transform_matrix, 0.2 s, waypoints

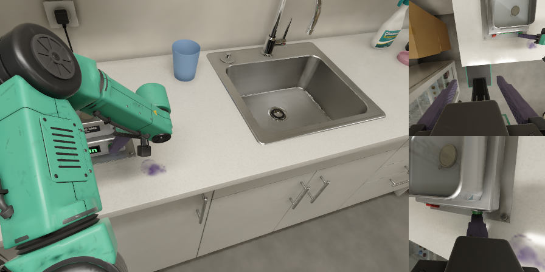R 485 -253 48, 24 44 -87, -1 -89 -45, 0. L 389 -5 375, 0 0 -100, 0 -100 0, 80. Camera -20 -260 674, 59 -30 -75, -34 -94 11
right matrix: 0.972 -0.006 0.236 0.485 -0.111 -0.893 0.435 -0.253 0.208 -0.449 -0.869 0.048; gripper: 0.000
left matrix: 1.000 0.000 -0.001 0.389 0.000 -1.000 0.002 -0.005 -0.001 -0.002 -1.000 0.375; gripper: 0.080

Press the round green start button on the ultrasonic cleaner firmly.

right matrix: 0.970 -0.001 0.245 0.467 -0.112 -0.892 0.439 -0.255 0.218 -0.453 -0.865 0.051; gripper: 0.040
left matrix: 1.000 0.000 -0.001 0.392 0.000 -1.000 0.001 -0.005 -0.001 -0.001 -1.000 0.374
